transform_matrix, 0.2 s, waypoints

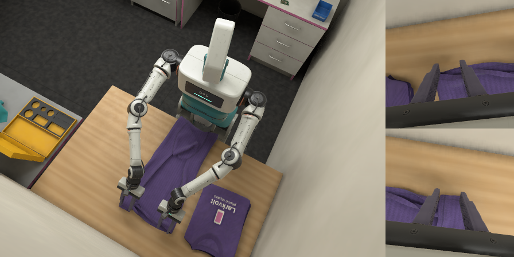R 743 -108 870, 53 0 -85, 0 -100 0, 44. L 745 123 871, 53 0 -85, 0 -100 0, 44. Base. Camera 865 214 2456, -39 -13 -91, -47 88 8
right matrix: 0.850 -0.002 0.527 0.743 -0.001 -1.000 -0.002 -0.108 0.527 0.001 -0.850 0.870; gripper: 0.044
left matrix: 0.847 -0.001 0.531 0.745 -0.001 -1.000 0.000 0.123 0.531 0.000 -0.847 0.871; gripper: 0.044
base: 0.000 0.000 0.000

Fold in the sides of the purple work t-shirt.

right matrix: 0.876 -0.002 0.482 0.721 -0.002 -1.000 0.000 -0.089 0.482 -0.001 -0.876 0.866; gripper: 0.032
left matrix: 0.857 -0.001 0.515 0.740 -0.002 -1.000 0.001 0.130 0.515 -0.001 -0.857 0.871
